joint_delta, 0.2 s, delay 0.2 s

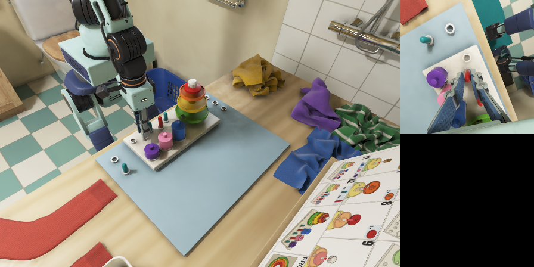R joints 38 21 25 133 -17 29 -81, 359 -88 74, -1 1 -100, -99 16 1, 17. Torso joints 364. Base. Camera 839 -351 634, -46 50 -74, 70 71 4

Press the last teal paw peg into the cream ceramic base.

R503497502500502502497511 B500500500
